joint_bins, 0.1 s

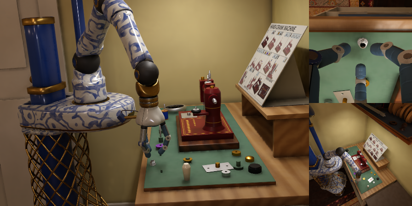R joints 33 43 -1 99 1 39 -118, 463 -270 63, 0 0 -100, 13 99 0, 35, tips 0 -26 147, 22 13 147, -22 13 147. Torso joints 520. Base. Camera 952 -1275 482, -41 88 -23, 91 41 -7

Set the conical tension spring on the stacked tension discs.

128 128 128 128 128 128 128 63 128 128 128 128 128 128 128 128 128 128 128 128 128
